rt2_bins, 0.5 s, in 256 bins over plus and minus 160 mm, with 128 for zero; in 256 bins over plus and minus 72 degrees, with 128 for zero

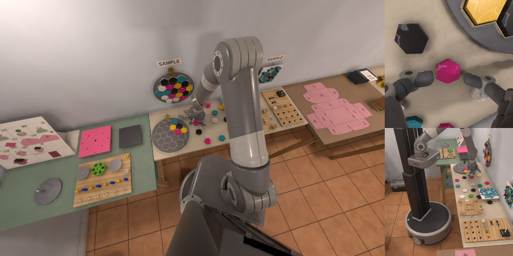R 448 300 21, 1 5 -100, 22 98 5, 47, tips 0 -36 158, 30 124 157, 0 34 160, -30 118 163. Base. Head 19 64. Camera -2 177 878, 41 14 -90, 32 -95 0

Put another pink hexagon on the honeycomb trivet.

0 128 128 120 129 129 129 192 128 131 128 128 128 128 128 124 128 128 130 126 128 128 128 128 128
